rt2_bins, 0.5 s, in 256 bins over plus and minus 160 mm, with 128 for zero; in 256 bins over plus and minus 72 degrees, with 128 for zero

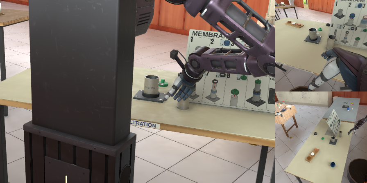R 326 -69 899, -22 52 -82, 98 9 -20, 81, tips 13 -10 103, 18 89 104, 3 90 105, -11 90 102, -24 88 86. Base. Camera -874 -513 1342, 86 40 -32, 44 -90 5

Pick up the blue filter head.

0 109 210 151 101 107 189 0 128 128 128 128 128 128 128 128 128 128 128 128 128 128 128 128 128 128
